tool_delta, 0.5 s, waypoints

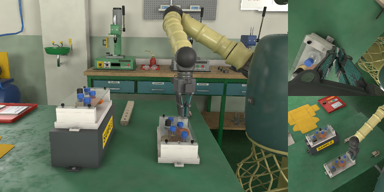R 172 329 1030, 0 100 -1, 97 0 23, 8. Base. Camera 1271, 0 25 97, 100 -2 0

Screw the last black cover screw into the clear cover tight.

R497508498501501620492 B500500500
